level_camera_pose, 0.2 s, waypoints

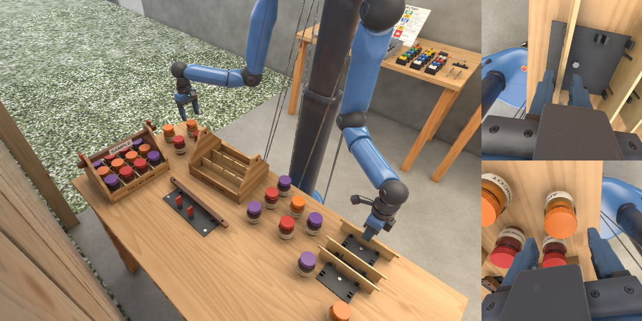R -236 810 1164, 13 98 -12, 69 0 73, 68. L 453 866 542, -1 100 0, -69 0 -72, 24. Base. Camera 1759, 1 69 72, 100 -1 0
R441702541513598488569500573068 L613717386499600500431500428024 B500500500

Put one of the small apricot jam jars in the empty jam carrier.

R441703541513598488568500573068 L614722385500600500431500428024
